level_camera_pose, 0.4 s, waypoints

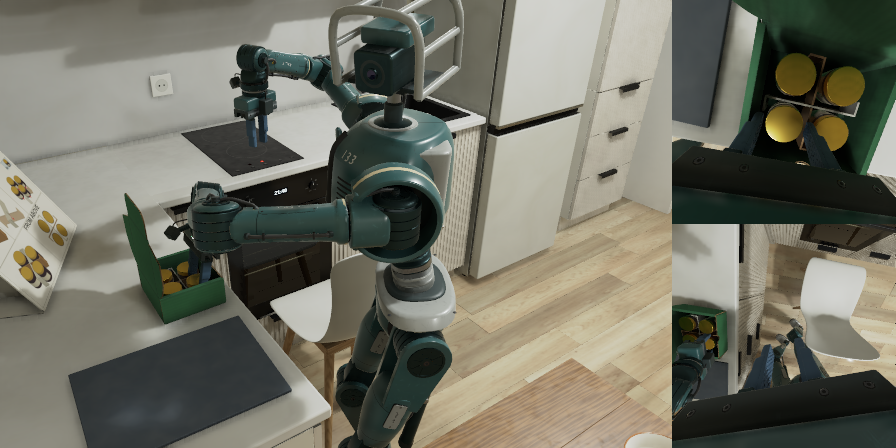R -204 537 1398, -1 100 0, 56 0 83, 30. L -331 777 1125, -19 97 -13, -56 0 83, 56. Base. Camera 839, 0 49 87, 100 0 0
R449634600499600500556500583030 L417694531481597487444500583056 B500500500

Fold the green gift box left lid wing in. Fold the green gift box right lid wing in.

R449634599 L417688531481597487444500583056
